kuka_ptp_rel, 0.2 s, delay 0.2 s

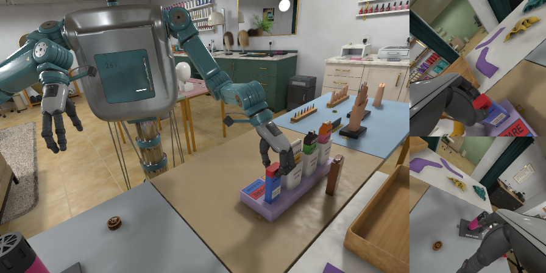R joints 62 30 -66 117 33 -97 70, 462 -98 1100, 0 0 -100, 100 0 0, 96, tips 15 -12 123, 21 106 124, 4 106 125. L joints 25 24 0 78 7 -67 28, 546 438 946, 2 -1 -100, -86 -51 -2, 18, tips 15 -29 124, 20 -61 125, 4 -62 124. Torso joints 450. Base. Camera 1006 220 1316, -89 7 -45, 12 99 -10

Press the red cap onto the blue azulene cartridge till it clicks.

L: PTP_REL {A1 0.11, A2 0.01, A3 -0.01, A4 0.13, A5 0.01, A6 -0.23, A7 -0.01}
L: GRIP(4.6)
L: SET_thumb({thumb_x -2.6, thumb_y 29.9, thumb_z 11.7})
L: SET_index({index_x 0.0, index_y -18.3, index_z 7.3})
L: SET_middle({middle_x -0.4, middle_y -7.7, middle_z 3.3})
